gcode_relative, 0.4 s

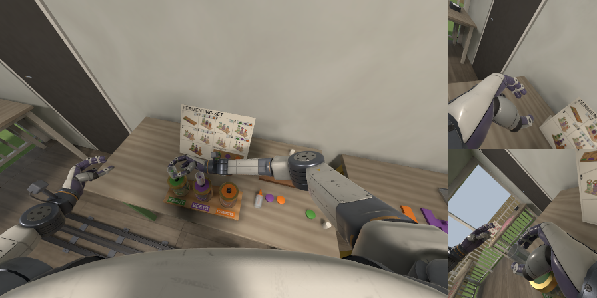R 450 216 202, -53 84 -8, 85 53 -1, 36, tips 15 20 124, 24 71 126, 6 71 125, -10 43 56, -22 42 51. L 437 460 275, 75 -57 -34, -60 -80 0, 45, tips 15 -17 125, 23 -77 125, 6 -76 125, -10 -40 66, -22 -39 60. Base. Head 0 52. Camera 125 0 769, 62 0 -79, 0 -100 0

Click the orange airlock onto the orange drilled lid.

T1 G91 G1 X0.0 Y0.0 Z0.0 A0.0 B0.0 C0.0 S50.6
T1 M100 (thumb) -0.1 -2.7 0.0
T1 M100 (index) 0.0 4.4 0.0
T1 M100 (middle) 0.0 3.9 -0.1
T1 M100 (ring) 0.2 -1.9 5.9
T1 M100 (little) 0.5 -1.9 4.7
